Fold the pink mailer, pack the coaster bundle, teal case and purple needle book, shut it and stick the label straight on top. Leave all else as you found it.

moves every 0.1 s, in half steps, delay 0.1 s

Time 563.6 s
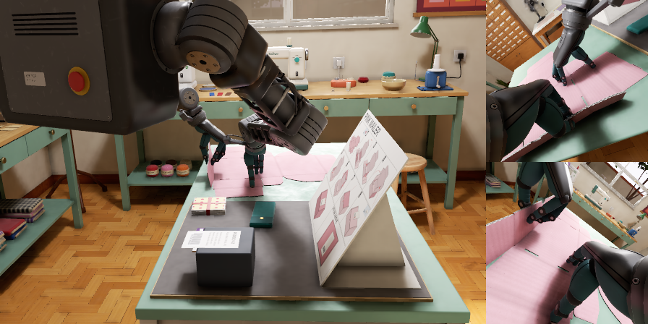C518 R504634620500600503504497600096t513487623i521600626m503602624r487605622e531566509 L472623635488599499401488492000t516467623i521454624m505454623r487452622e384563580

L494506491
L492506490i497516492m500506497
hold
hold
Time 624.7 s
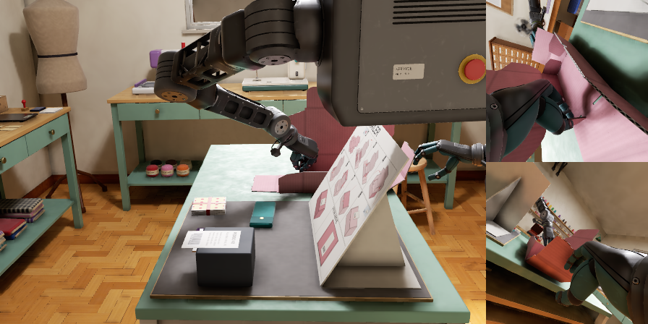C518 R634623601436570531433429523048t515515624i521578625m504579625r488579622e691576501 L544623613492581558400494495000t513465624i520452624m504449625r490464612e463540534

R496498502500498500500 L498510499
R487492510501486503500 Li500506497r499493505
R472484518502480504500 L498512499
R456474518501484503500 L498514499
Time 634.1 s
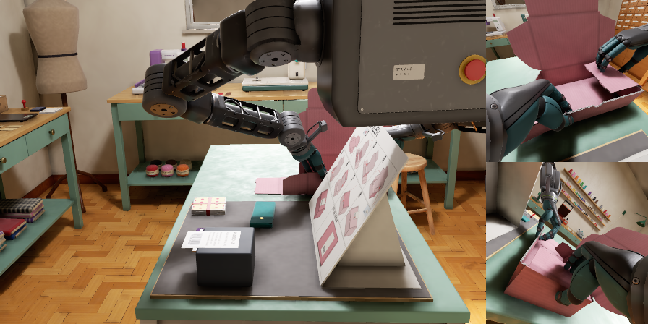C518 R599618605465592517410462520049t515515624i521578625m504579625r488579622e690567524 L557622585546588492496493400000t516458624i522447625m505444625r488442621e458546524

hold
Ri500499501
L501502503491500499500e505486515
L501510510478502501500
L500510512476502501500
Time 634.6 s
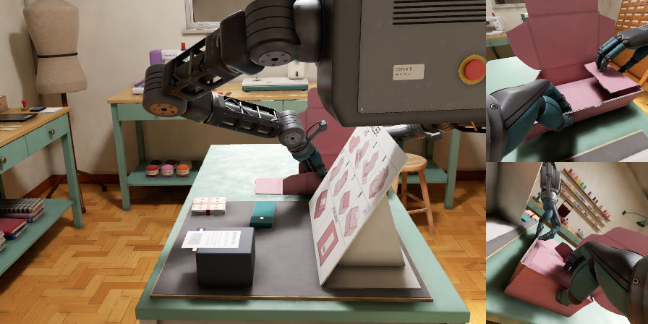C518 R599618605465592517410462520049t515515624i521578626m504579626r488579622e690567524 L557622584546588490496491400000t516459624i522447625m505444625r487443621e458545525

L499506506
L498506499494500501500
hold
hold
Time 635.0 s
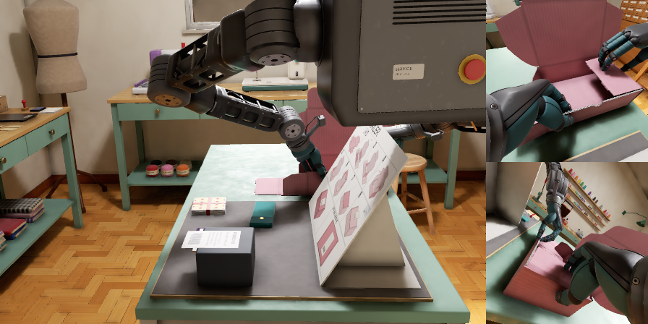C518 R599618605465592517410462520049t515515624i521579626m504579626r488579622e689567524 L557623586546587480495481402000t516459624i522447625m505445625r488443621e460541530

hold
Ri500499499m501499499 L499506494
hold
L499506494
L499506494
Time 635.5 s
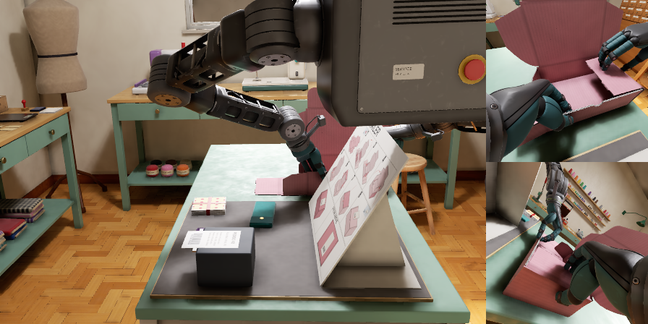C518 R599618605465592517410462520049t515515624i521578625m504578625r488579622e690567524 L557623586546587480495481402000t516459624i522447625m505445625r488443621e460541530

Rt499501500i500498500 L498506492
hold
L499506494
hold
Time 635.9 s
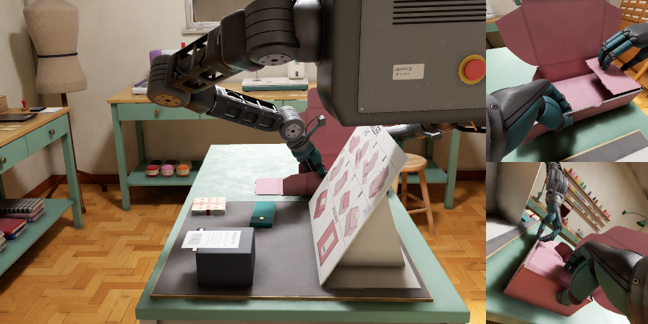C518 R599618605465592517410462520048t515515624i521578625m504578625r488579622e690567524 L557623586546587480495481402000t516459624i522447625m505444625r488443621e460542530

hold
R502506492493488500500
R501508487487478499500i500495500m500496500r500496500
R498512487485478491500t501514498i500493500m500497500
R495518490488484478500t502528494i500485498m500492499
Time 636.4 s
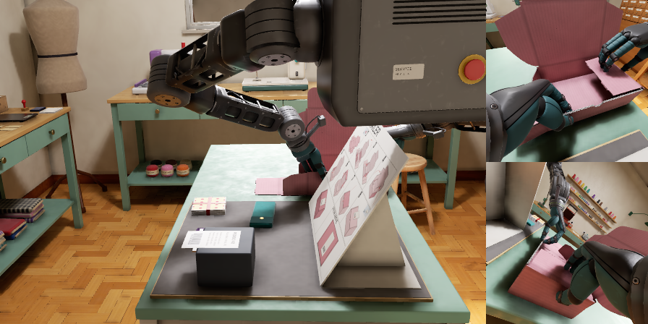C518 R600618604464593509408463513047t515516624i521577625m504578625r488577622e688567525 L557623586546587480495481402000t516459624i522447625m505444625r488443621e460542530

R493522493491490469500t504536489i500480496m500489498r500497500
R488524493493494465500t503526492i500485496m500491498
R483526494494496464500t503519495i500489498m500493499r500493500
R481530493494498464500t503510498i500495499m500498500 Lt504474487r500502499
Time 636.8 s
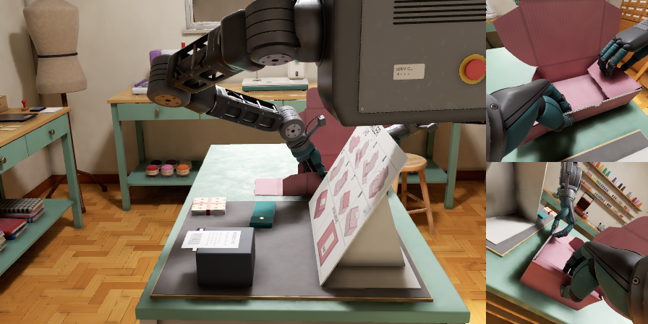C518 R600621604485599502402484510025t514529622i521567624m504570623r488573622e685563533 L557623586546587480495481402000t516459624i522447625m505445625r488444621e460541530

R484540492494500464500t502506500i500499501
R487550490494500461500t501505500i500501501m500501501
R493556489494500461500t501505500i500502501m500501502r500499499
R500558488494500461500e458496533
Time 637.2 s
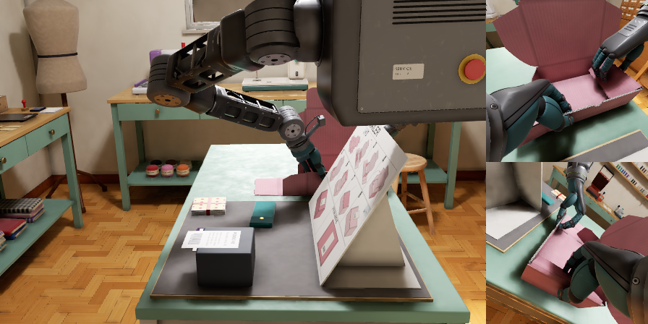C518 R598624604509600501401509509037t514519625i521569625m504571623r488569622e680560540 L557623586546587480495480402000t516459624i522447625m505445625r487444621e460541530

R509552489493500472500r500499500
R517546487r500500501
R521544485495502490500r500501501
R523544486
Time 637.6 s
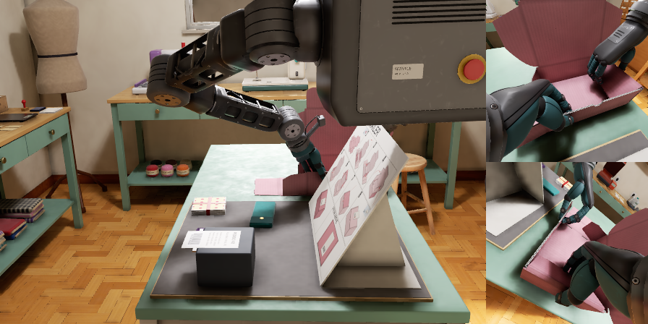C518 R596625605519598501402519508044t515513625i521571625m504573623r488570621e675559544 L557623586546587480495481402000t516459624i522447625m505445625r487444621e460542530

R523544486493502489500
hold
R524544487
hold
R526544485
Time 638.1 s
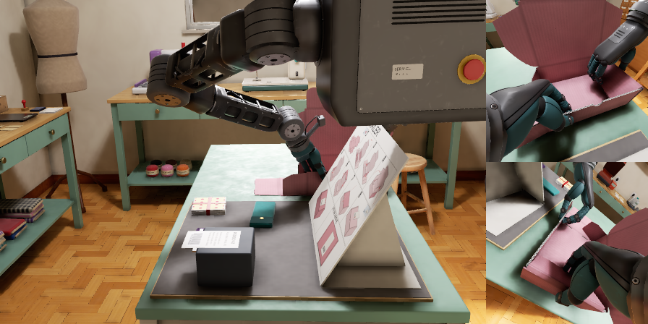C518 R597625605519598501402519508044t515514625i522572625m504573623r488570621e675559544 L557623586546587480495481402000t516459624i522447625m505445625r487444621e460542530

hold
R527544486
hold
R527544486
R527544486
R528546485
R530546486 Lt503474488i497516493
hold
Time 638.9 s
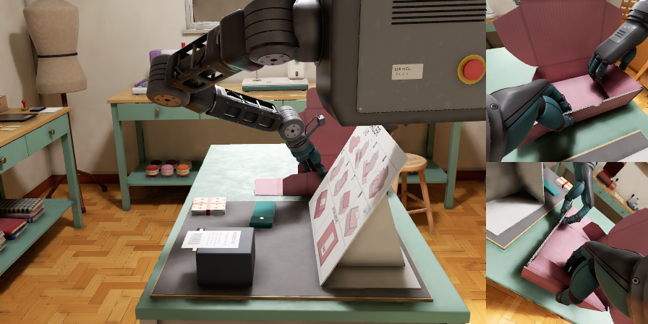C518 R597625605519598501402519508043t515515625i521573625m504574623r488571621e676559544 L557623586546587480495481402000t516459624i522447625m505445625r487444621e460542530

hold
Li503514494
hold
Lt503480492i502512495m500505498
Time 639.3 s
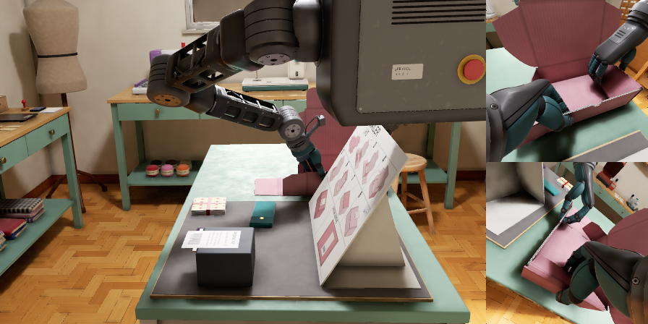C518 R597625605519598501402519508043t515515625i522573625m504574623r488572622e676559544 L557623586546587480495481402000t515459624i517446625m505445625r487444621e460542530

R527544486 L501504494t500493497i498504498m500502499r500501500
R527542486 L501502494t499501500i496499500m500499500r500499500
R526540485 L500500493t499503500i498497500m500497500r500497500
R526538485 Lt500505500i498495500m500495500r500495500
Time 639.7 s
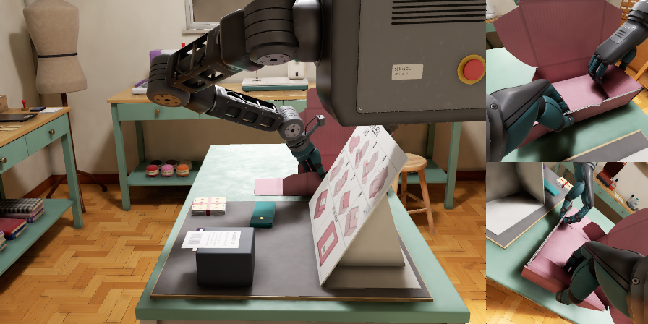C518 R597625605519598501402519508043t515516625i521573625m504575623r488572622e676559544 L557623586546587480495480402000t516460624i517446625m505444625r487443621e460542530

R524536487 L503498495t499517500i500486500m500488500r500484500
R524534487 L506490494t499517500i501486500m500490500r500489500
L505460496t500512500i503488500m500490500r500491500
L504432498502504501500t500504500e486462503
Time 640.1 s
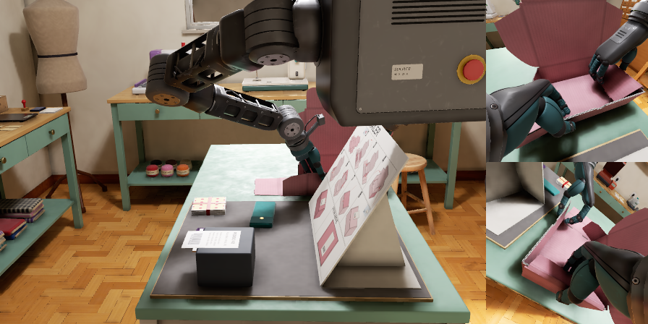C518 R597625605519598501402519508043t514516625i521574625m504575624r487572622e676559544 L556622586546587480495480402025t515474624i517435625m504434625r487431621e459541529

L501438506507512504500e490458508
L498466511511522509500i502499500r500499501
L498490515514528511500
L498496518516530512500
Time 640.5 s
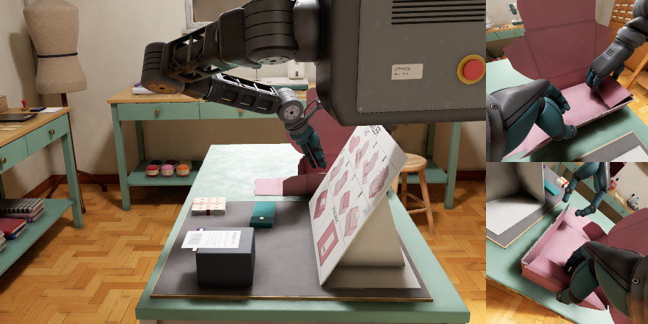C518 R598625605519598501402519508043t514516625i521574625m504575624r487572622e676559544 L556611587541589481488484402034t515478624i519429625m504429625r487428621e457534531

L497500517515532514500
L497500517517532515500
L497502517518532513500
L498500515518532513500
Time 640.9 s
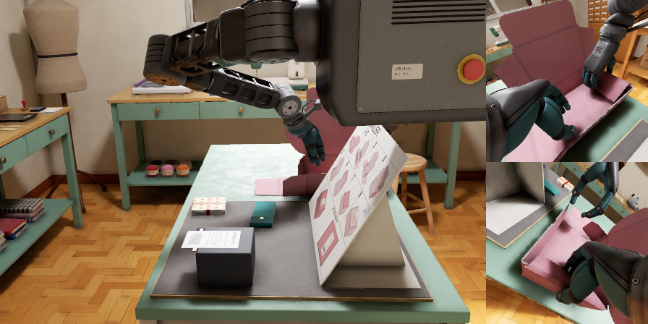C518 R598625605519598501402519508043t514516625i521574625m504575624r487572622e676559544 L554610592527595484467493406034t515478624i521428625m504429625r487428622e459530534

L496500514518532513500
L495500516518530513500e509474515
L495502516516530512500
L497500517515532514500
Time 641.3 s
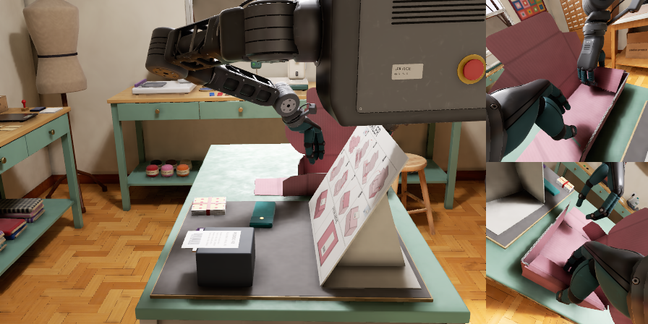C518 R598625605519598501402519508043t514517625i521574625m504575624r487572622e676559544 L551610596515599491447501415034t515478624i521428625m504429625r487428622e460526536

L496502514517532515500
L495502516518532513500
L496502514518530513500
L495500516518530513500
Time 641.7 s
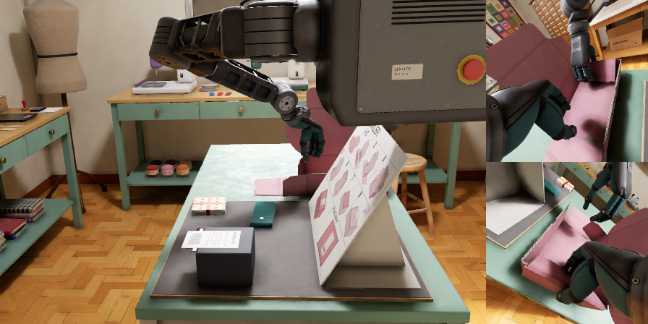C518 R598625605519598501402519508043t514517625i521574625m504575624r487572622e676559544 L549610601504600501429504430034t515478624i521428625m504429625r487428622e463521539

L496502514517532515500
L495500516517532515500
L496502514516532512500
L493502515516532512500
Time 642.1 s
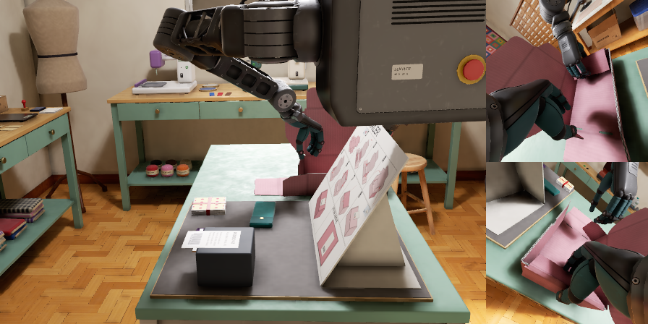C518 R598625605519598501402519508043t514517625i521574625m504575624r487572622e676559544 L547609605495599514414503448034t515478624i521428625m504429625r487428622e466516542

L493502515518532513500e509490505
L493502515518530513500e500506500
L494506513517530515500e500512500
L496504514517530515500e502506501
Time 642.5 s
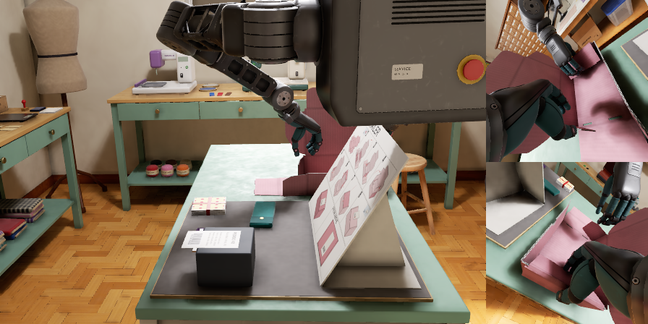C518 R598625605519598501402519508043t514517625i521574625m504575624r487572622e676559544 L545610610490596528405499469034t515478624i521428625m504429625r487428622e467514543

L496516510514526511500
L496532507509520508500t500495500i500504500m500504500r500506500
L500548500504512505500e508532502
L504552498t500495500i500504500r500506500e504544498
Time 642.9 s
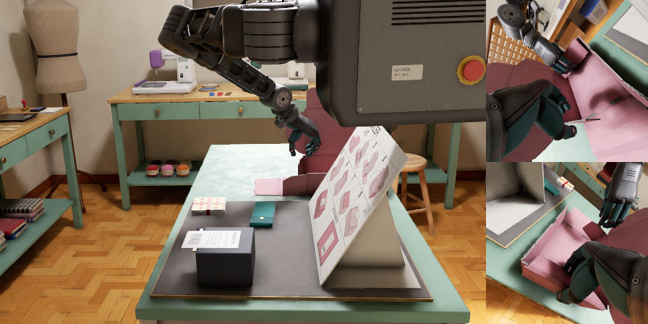C518 R598625605519598501402519508043t514517625i521574625m504575624r487572622e676559544 L543612613488591539401493487033t515477624i521429625m504429625r487429622e468516544

L503538495t500496500i500504500m499504500r500506500
L503520495t500496500i500504500m499504500r500506500
L501504498t500496500i500504500m500504500r500506500
L503506495t500496500i500504500m500504500r500506500
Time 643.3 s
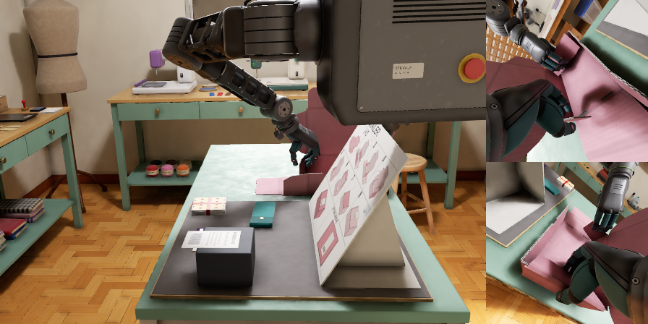C518 R598625605520598501402520509043t515516625i521573625m504575624r487572622e676558544 L543619614488591540401492488021t515471624i521434625m504435625r487437622e469522544

L503506495t500496500i500504500m500504500r500501499
L503506495t500501500i500504500m500504500
L503508495i500504500m500504500
Li500504500m500504500
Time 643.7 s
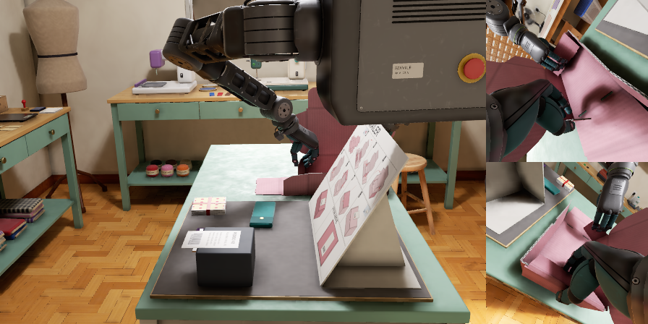C518 R598625605520598501402520509043t515516625i521573625m504575624r487572622e676558544 L544620614488591540401492489014t515468625i521439625m504440625r487439622e470523544

L503506495i500505500m500504500
Li500505500m500504500
L503506495i500505500m500504500
Li500505500m500504500
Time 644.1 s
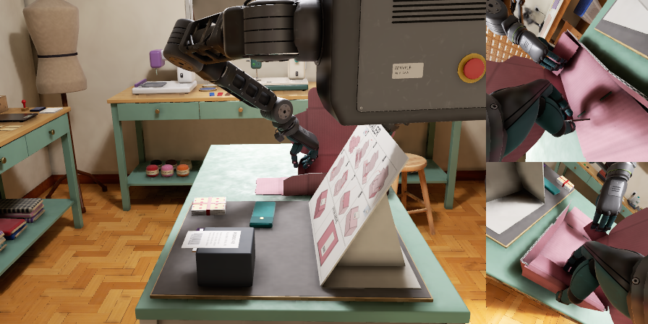C518 R598625605520598501402520509043t515516625i521573625m504575624r487572622e676558544 L544621613488591540401492488011t515470625i521445625m504444625r487439621e470523545

Lt501492499i500503499m500501500
Lt502478493i500510495m501504497r501502500
Lt504466485i499516491m501508495r501504499
Lt504466483i499516491m501513493r501505498
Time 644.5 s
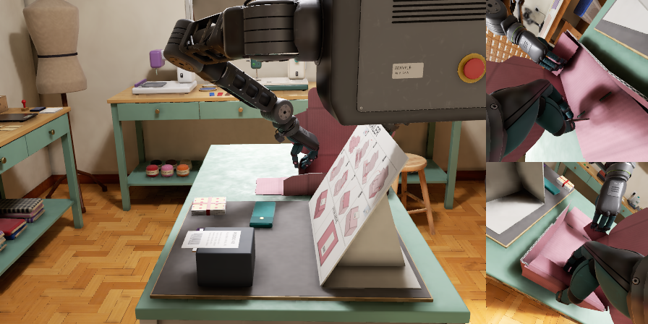C518 R598625605520598501402520509043t515516625i521573625m504575624r487572622e676558544 L544621613488591540401492489003t515466624i521451624m504445625r487440621e470523545

Lt503469485m501515493r500506498
Lm500515492
L498504499t504470485i499516492
L499504497m498513493
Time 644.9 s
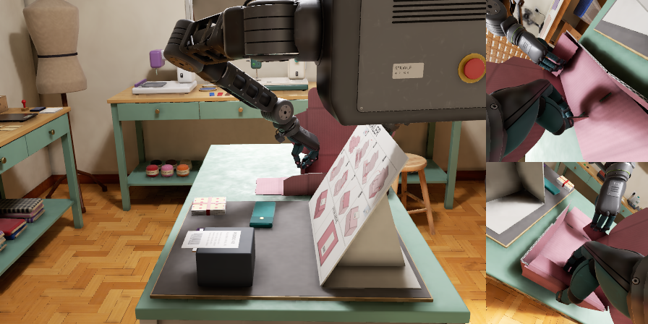C518 R598625604520598501402520509043t515516625i521573625m504575624r487572622e676558544 L544621613489591540401493489000t515463623i520452623m507446625r487441621e470524545

L496506500
L494508499t508469484
L496510495
L495512492
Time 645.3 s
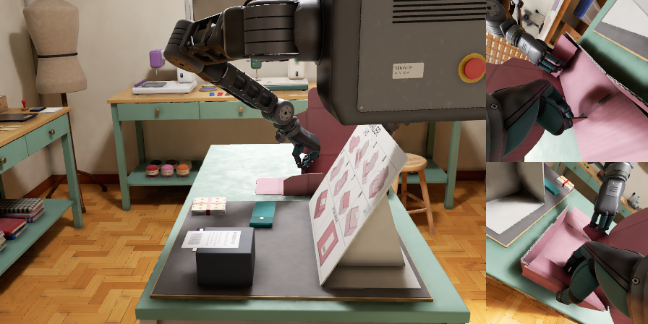C518 R598625604520598501402520509043t515516625i521573625m504575624r487572622e676558544 L545621612489591540401493490000t512464623i521453623m501445625r487443620e470524545

L496514491t508469485m504515492
L496516488
L497518486
hold
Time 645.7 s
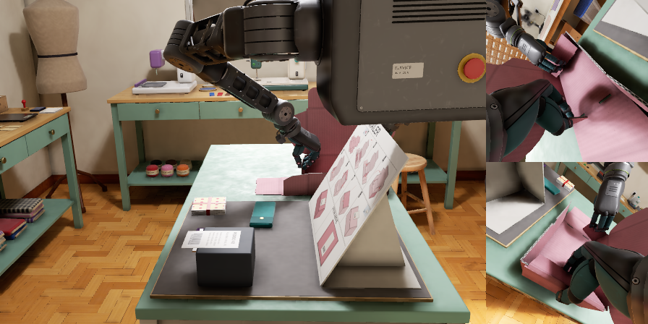C518 R598625605520598500402520508043t515516625i521573625m504575624r488572622e676558544 L545621612489591541401493489000t513463623i521453623m502446625r487443620e470524544

hold
L495514490t507472488i499513493m502513493
L495510490t503487495i499506497m501506497r500501500
L495508492t501500500i501500500m501500500r500499500
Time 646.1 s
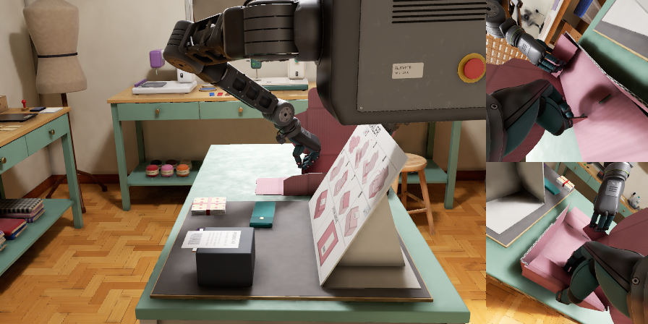C518 R598625605520598500402520508043t515516625i521573625m504575624r488572622e676558544 L545622612489591541401493489000t512464623i520453623m502446625r487443620e470524544

L495504497t501502500i501497500m501498500r500497500
L498500499t501504500i501495500m500495500r500495500
L500494500t502501500i500495500m500496500r500498500
L501476498496500500500t502504500i500492501m500493500r500495500
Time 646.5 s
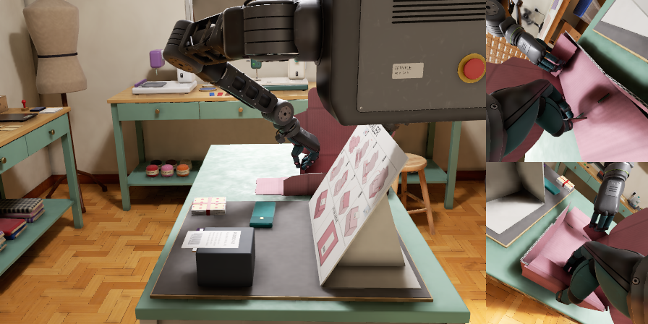C518 R598625605520598501402520509043t515516625i521573625m504575624r487572622e676558544 L544622612488591540401492489004t512467623i521451623m502444625r487441620e470524544

L500460493489500498500t502506501i500488502m501492500r500492501
L499450490486496496500t501518501i500478502m501483500r501485501e485472493
L498454485485490493500t501528501i500474502m501477500r500472501e481476488
L499470483490486489500t501536500i500463501m501472501r500469502e485484491
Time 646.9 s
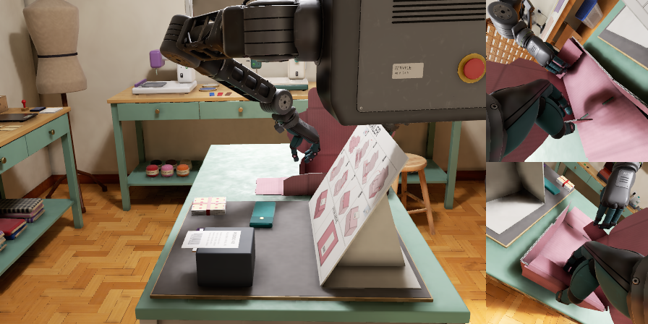C518 R598625605520598501402520509043t515516625i521573625m504575624r487572622e676559544 L544614612489593535401493488024t514474624i521437625m503434625r487432621e468520544

L499488483493482489500t501529498i500470499m501469500r500475500
L502500482496480488500m501477499r500486499
L501496484496480488500i500491498r500490498
L499498483496480488500i500495499
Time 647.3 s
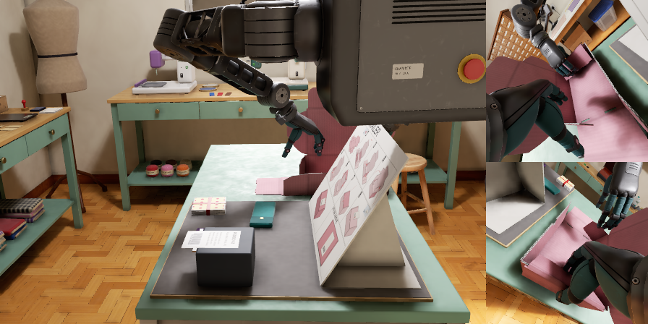C518 R598625605520598500402520509043t515516625i521573625m504575624r487572622e676559544 L544610609493596529403500476096t515510623i521399625m504398626r487400622e465517541

L499498483496480488500m500499500
L499498483496480488500t500501500
L499498483495480490500
L499498483495480490500
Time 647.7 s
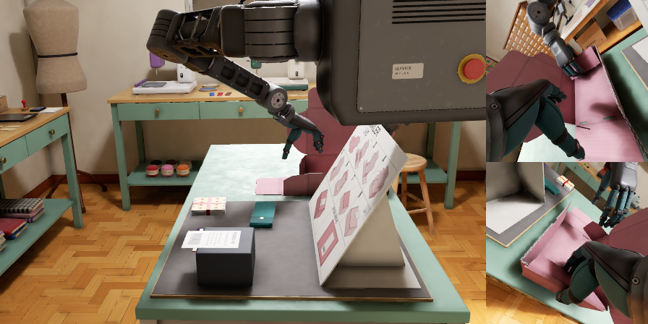C518 R598625605520598500402520509043t515516625i521573625m504575624r487572622e676559544 L543609606497597525408507463096t515512623i521394624m504394625r487393621e461518538

L499498483496480488500
L497498482496480488500
L499498483496480488500
L499498483496480488500
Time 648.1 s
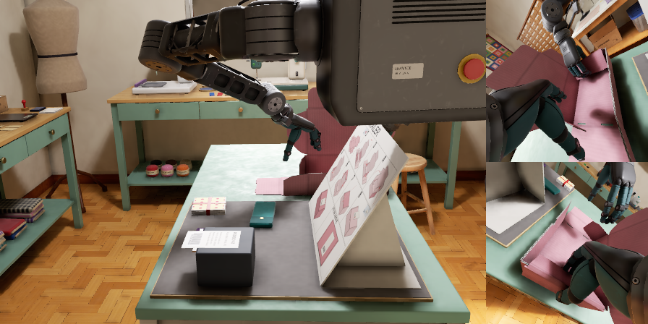C518 R598625605520598500402520509043t515516625i521573625m504575624r487572622e676559544 L543608603502598522415513449096t515512623i521394624m504394625r487393621e457524533

L498500485496480488500
L499498483497480489500
L499498483496480491500
L499498483495480490500
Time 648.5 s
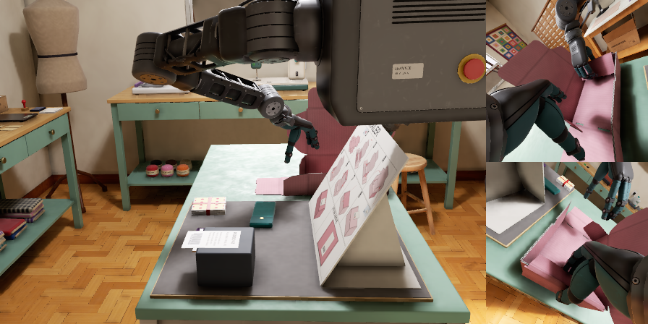C518 R598625605520598500402520509043t515516625i521573625m504575624r487572622e676559544 L542607601507598520424518437096t515512623i521394624m504394625r487393621e453530527

L499498483496480488500
L499498483496480488500
L497498482496480488500
L499498483496480488500
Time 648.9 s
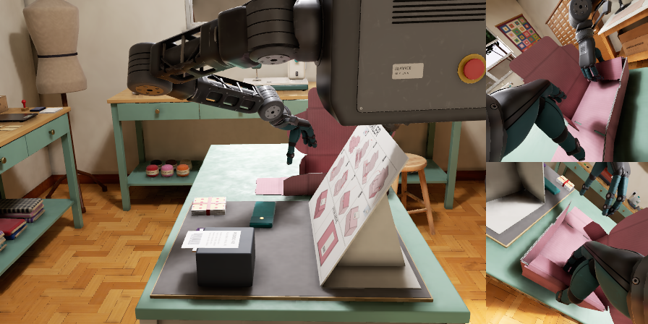C518 R598625605520598500402520509043t515516625i521573625m504575624r487572622e676559544 L542606598512598519436522426096t515512623i521394624m504394625r487393621e451534521

L499498483496480488500
L500498481497480489500
L500498481496480491500
L499498483495480490500
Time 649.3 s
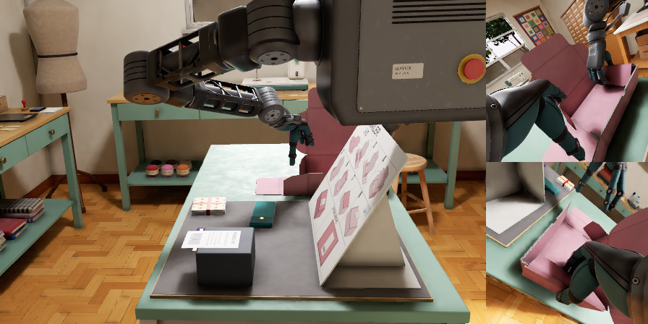C518 R598625605520598500402520509043t515516625i521573625m504575624r487572622e676559544 L542605595517597518449525417096t515512623i521394624m504394625r487393621e449538516

L499500483496480488500
L498512485496482491500e497512486
L501524487497488493500e501516491
L502544492498494496500e507522497
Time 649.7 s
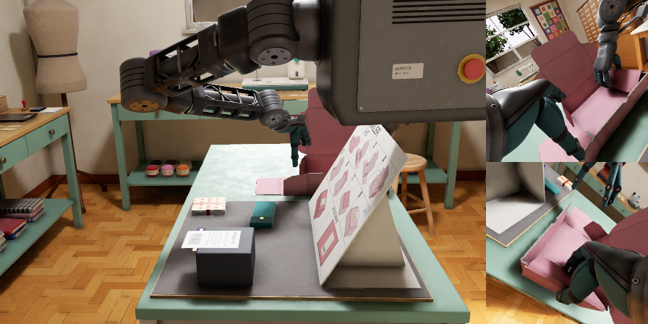C518 R598625604520598500402520509043t515516625i521573625m504575624r487572622e676559544 L541605592522596518463526410096t515512623i521394624m504394625r487393621e448541513

L502558492e511528497
L501544494e508520498
L501520494e504508498
L502504497
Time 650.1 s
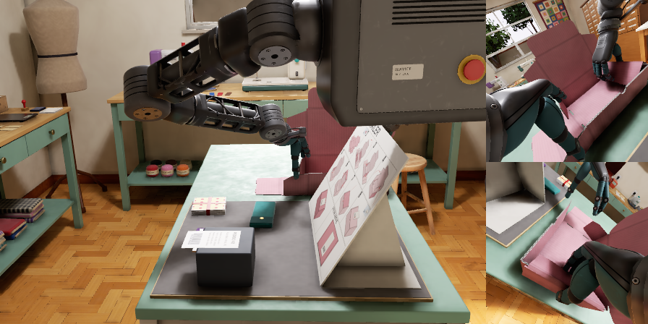C518 R598625604520598500402520509043t515516625i521573625m504575624r487572622e676559544 L541614592523596518466525409096t515512623i521394624m504394625r487393621e450546512

hold
hold
hold
L501502494
L502502492
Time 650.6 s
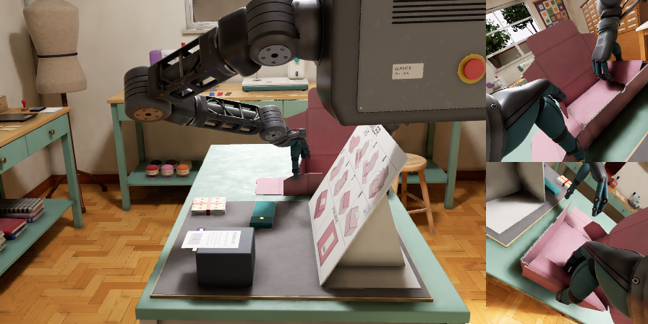C518 R598625605520598500402520509043t515516625i521573625m504575624r487572622e676559544 L541614592523596518466525409096t515512623i521394624m504394625r487393621e450546512

hold
hold
hold
L502508508507500497500
L503512523513500494500
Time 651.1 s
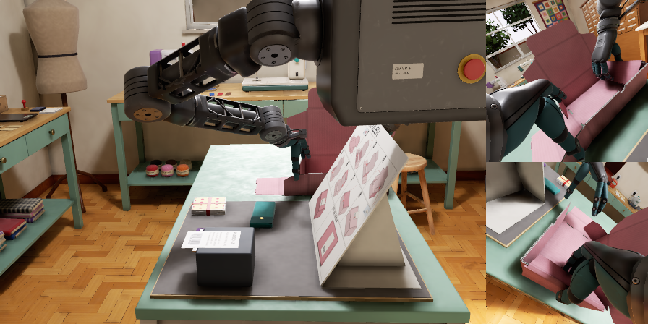C518 R598625605520598500402520509043t515516625i521573625m504575624r487572622e676559544 L541614591523596518466525409096t515512623i521394624m504394625r487393621e450546512

L504510531510500495500
L504506531
L504504531
L503508523
